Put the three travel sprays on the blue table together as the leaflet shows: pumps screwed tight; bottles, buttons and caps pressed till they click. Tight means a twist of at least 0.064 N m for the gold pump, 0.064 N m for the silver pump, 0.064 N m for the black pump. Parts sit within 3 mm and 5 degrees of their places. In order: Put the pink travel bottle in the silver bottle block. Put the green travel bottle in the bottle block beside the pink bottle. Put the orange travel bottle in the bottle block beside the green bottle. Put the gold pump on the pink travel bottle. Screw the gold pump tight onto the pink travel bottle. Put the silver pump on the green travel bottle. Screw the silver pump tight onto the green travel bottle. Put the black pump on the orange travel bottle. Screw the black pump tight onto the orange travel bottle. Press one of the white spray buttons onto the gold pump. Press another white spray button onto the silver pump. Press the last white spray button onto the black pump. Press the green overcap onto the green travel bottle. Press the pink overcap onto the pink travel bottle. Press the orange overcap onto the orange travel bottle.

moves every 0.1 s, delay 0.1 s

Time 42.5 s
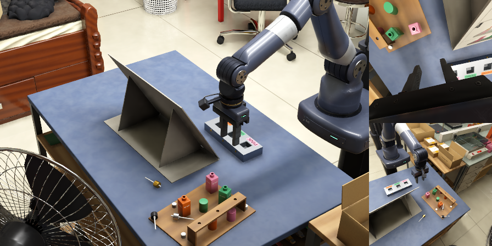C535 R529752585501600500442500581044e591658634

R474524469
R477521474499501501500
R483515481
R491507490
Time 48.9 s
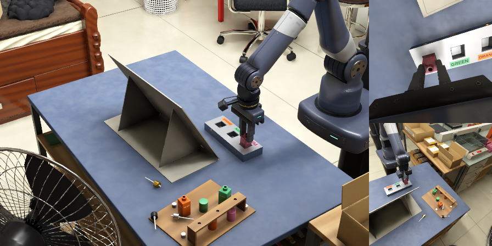C535 R547773619502600502446500584027e595652646

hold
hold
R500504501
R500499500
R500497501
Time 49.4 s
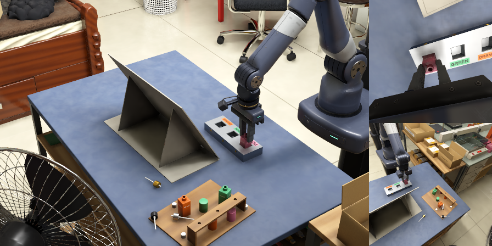C535 R547773619502600502446500584027e595652646

hold
hold
R500498501500500500515
R500499501
hold
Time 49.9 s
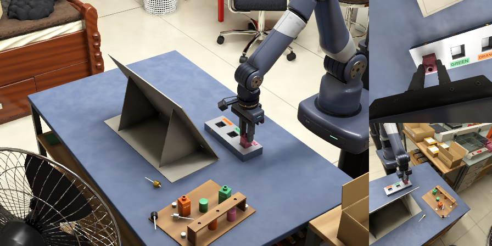C535 R547773619502600502446500584030e595652646

hold
hold
hold
R499487497500501500500
R498475493500503500500
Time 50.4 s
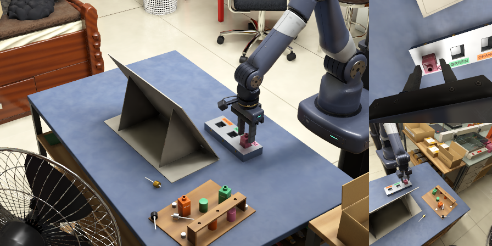C535 R547773619502600502446500584042e595651646

R495480483500508500500
R491492473500514500500
R489499468500517501500
R489500467500518501500
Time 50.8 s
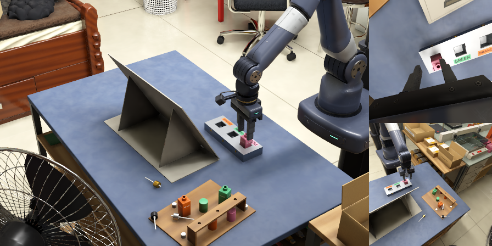C535 R545765612502600501457500590042e597651644

R489499468500518500500
R489499468500517501500
R490500468500517501500
R490500468499517500500
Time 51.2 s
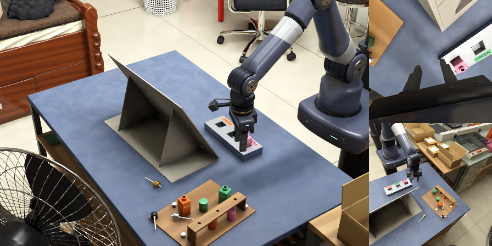C535 R540765597501600502482499598042e593656637

R489500468499517501500
R489499469500517501500
R489499468500518501500
R489499468499517501500
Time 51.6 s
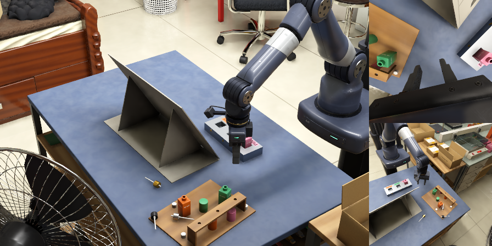C535 R535765583501600501509499600042e588662629

R490499468499517500500
R490499468499517500500
R490500468500517501500
R490500470500517501500
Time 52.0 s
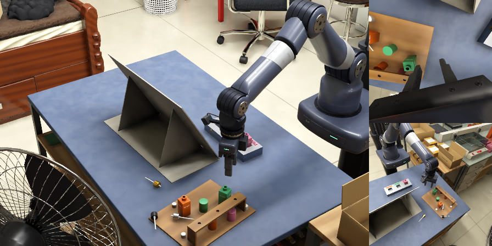C535 R530765568501600500535499594042e584671621

R491499475499514501500
R493499481499511500500
R497499490499506500500
hold
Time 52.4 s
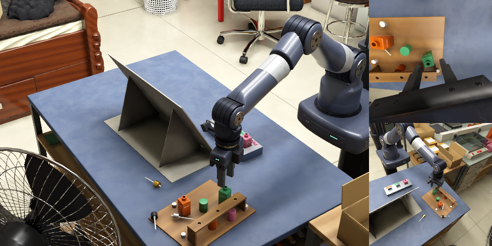C535 R526765557500600500555499584042e581680614

hold
hold
R500509501500500500500
R500518501500501500500
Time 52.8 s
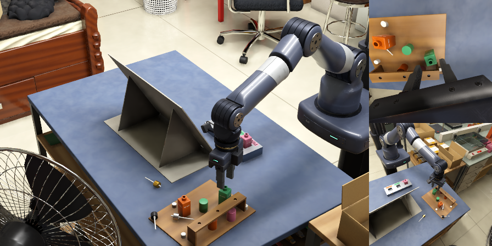C535 R526765556500600500556500583042e581680613

R500521501
R501519501
R501517501
R500513501
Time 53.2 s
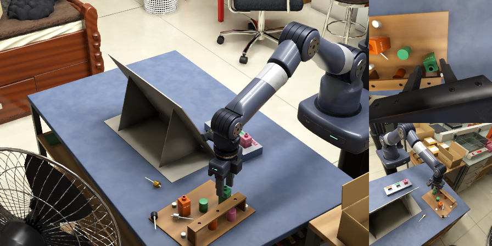C535 R526773556500600500557500582042e580683612

R500507501
hold
hold
R500499501500500500460
R500499501500500500460
